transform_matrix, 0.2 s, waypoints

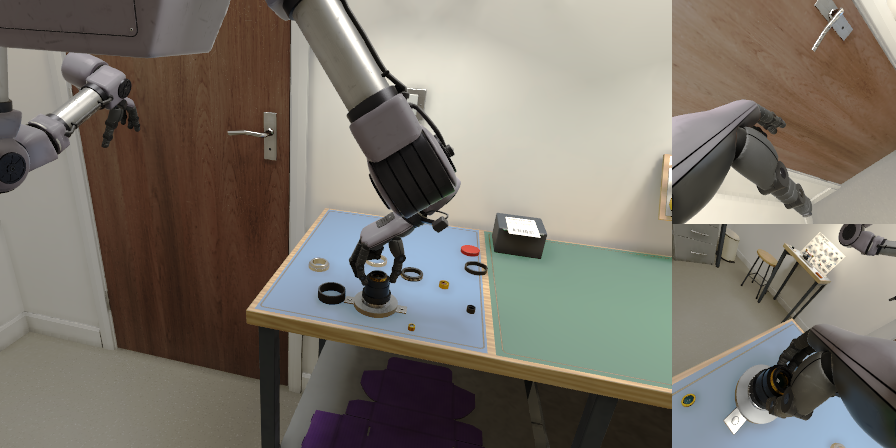R 231 -369 69, 0 0 -100, -34 94 0, 43, tips 14 14 125, 23 72 125, 5 72 125, -11 40 66, -27 38 59. L 419 354 252, 17 30 -94, -98 -2 -18, 96, tips 15 12 123, 26 -105 124, 5 -106 125, -16 -106 122, -40 -102 103. Base. Camera -592 -474 544, 89 21 -40, 25 -97 5
right matrix: -0.941 -0.340 -0.003 0.231 -0.340 0.941 0.000 -0.369 0.003 0.001 -1.000 0.069; gripper: 0.043; thumb: 0.014 0.014 0.125; index: 0.023 0.072 0.125; middle: 0.005 0.072 0.125; ring: -0.011 0.040 0.066; little: -0.027 0.038 0.059
left matrix: 0.071 -0.983 0.167 0.419 -0.954 -0.018 0.299 0.354 -0.291 -0.180 -0.940 0.252; gripper: 0.096; thumb: 0.015 0.012 0.123; index: 0.026 -0.105 0.124; middle: 0.005 -0.106 0.125; ring: -0.016 -0.106 0.122; little: -0.040 -0.102 0.103
base: 0.000 0.000 0.000

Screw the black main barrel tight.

right matrix: -0.941 -0.339 -0.003 0.232 -0.339 0.941 -0.001 -0.370 0.003 0.000 -1.000 0.069; gripper: 0.027; thumb: 0.016 0.029 0.123; index: 0.023 0.068 0.125; middle: 0.005 0.070 0.124; ring: -0.011 0.040 0.064; little: -0.027 0.038 0.058
left matrix: 0.071 -0.983 0.167 0.419 -0.954 -0.018 0.298 0.353 -0.290 -0.180 -0.940 0.252
base: 0.000 -0.001 0.000
